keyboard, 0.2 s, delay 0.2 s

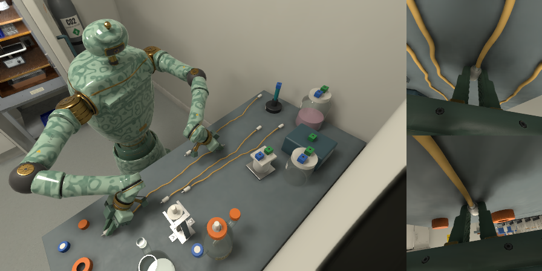R -394 756 246, -54 71 -46, 65 0 -76, 14. L 31 755 615, 50 82 28, -50 1 87, 14. Base. Camera 772, -5 74 67, 100 6 0

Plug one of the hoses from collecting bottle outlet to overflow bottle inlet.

R> d41 r26 w22 i6 e3 l8 x14 L> d9 r27 w6 k4 q5 j7 x14
